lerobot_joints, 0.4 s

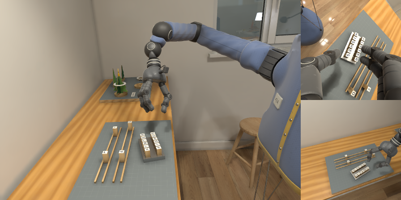R joints 114 60 -96 127 -57 30 133, 598 -131 174, -3 60 -80, 78 51 35, 49, tips 0 -37 177, 15 35 178, -15 35 178. Torso joints 490. Base. Camera 558 710 543, 7 -93 -37, -100 -5 -6
{"j1.pos": 113.5, "j2.pos": 60.0, "j3.pos": -96.3, "j4.pos": 126.9, "j5.pos": -56.6, "j6.pos": 30.4, "j7.pos": 132.6, "grip.pos": 32, "thumb_x.pos": 0.0, "thumb_y.pos": -36.8, "thumb_z.pos": 176.7, "index_x.pos": 15.2, "index_y.pos": 35.0, "index_z.pos": 178.1, "middle_x.pos": -15.2, "middle_y.pos": 35.1, "middle_z.pos": 177.8, "t1.pos": 489.6, "forward.pos": 0.0, "left.pos": 0.0, "turn_left.pos": 0.0}

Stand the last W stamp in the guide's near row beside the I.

{"done": true}
